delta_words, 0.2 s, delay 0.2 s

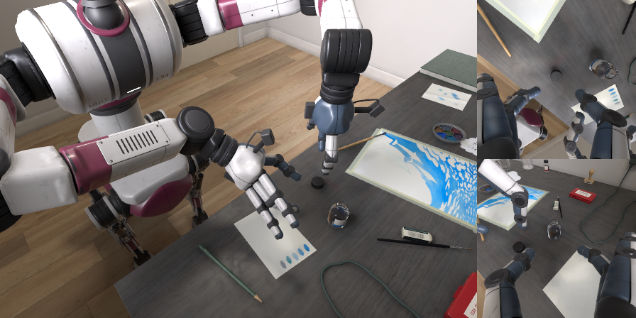R 93 468 377, 83 52 -21, -19 -8 -98, 69, tips 0 -44 145, 23 99 132, 0 42 146, -23 99 132. L 173 461 468, 1 100 -5, -9 -5 -100, 56, tips 0 40 145, 23 -99 133, 0 -34 146, -23 -99 133. Camera 1296, -3 70 71, 100 4 0

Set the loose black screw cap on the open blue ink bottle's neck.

R right 23 down 28 near 1 tipnear 1 tipright 4 open 1t500501500i500503497m500501500r500504496 L right 1 down 19 near 3 tipaway 3 ccw 6 tipleft 1 open 3t500500500i500496496m500496500r500496496
